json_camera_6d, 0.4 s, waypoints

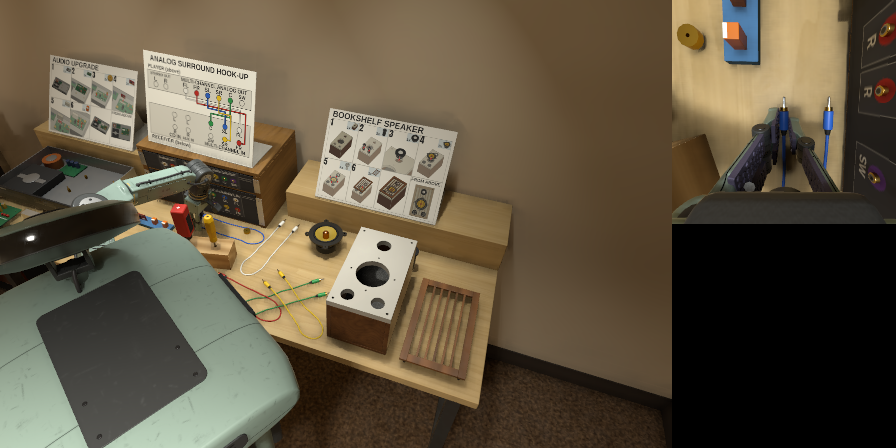R -495 -3 1607, -25 64 72, 36 -63 68, 11. Base. Camera 1921, 1 -73 -68
{"arm": {"position": [-0.495, -0.003, 1.607], "rotation": [-0.898, -0.432, 0.080, 0.364, -0.631, 0.685], "gripper": 0.011}, "base": [0.000, 0.000, 0.000]}

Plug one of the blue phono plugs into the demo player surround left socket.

{"arm": {"position": [-0.433, -0.092, 1.490], "rotation": [-0.881, -0.461, 0.108, 0.406, -0.618, 0.674], "gripper": 0.000}, "base": [0.000, 0.000, 0.000]}
